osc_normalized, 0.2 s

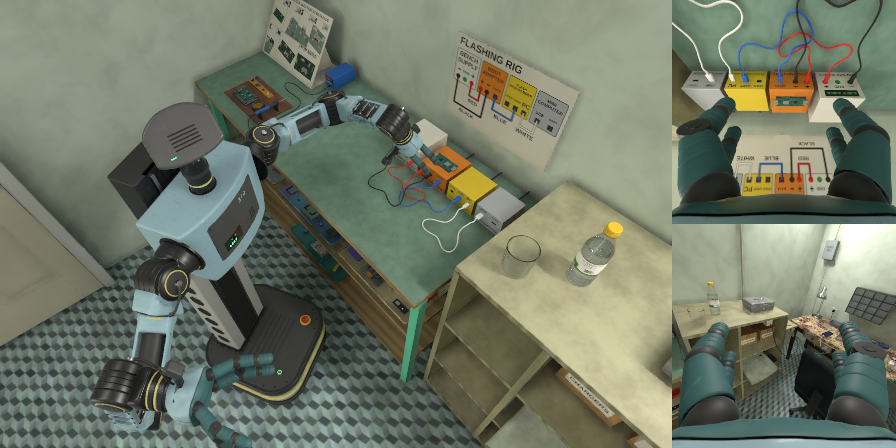R 456 -412 471, 96 28 -7, 29 -94 18, 112, tips 19 -66 131, 19 66 131, -19 66 131, -19 -66 131. L 480 429 233, 24 43 -87, -87 49 1, 102, tips 19 59 131, 19 -59 131, -19 -59 131, -19 59 131. Base. Camera 686 -510 1157, -29 53 -80, 92 39 -7

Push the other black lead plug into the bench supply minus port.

[-0.002, -0.001, 0.000, 0.000, 0.000, 0.000, -1.00, 0.000, 0.000, 0.000, 0.000, 0.000, 0.000, 0.000, 0.000, 0.000, 0.000, 0.000, 0.000, 0.000, 0.000, 0.001, 0.006, 0.000, -0.005, -0.82, 0.000, 0.000, 0.000, 0.000, 0.000, 0.000, 0.000, 0.000, 0.000, 0.000, 0.000, 0.000, 0.000, 0.000, 0.000]
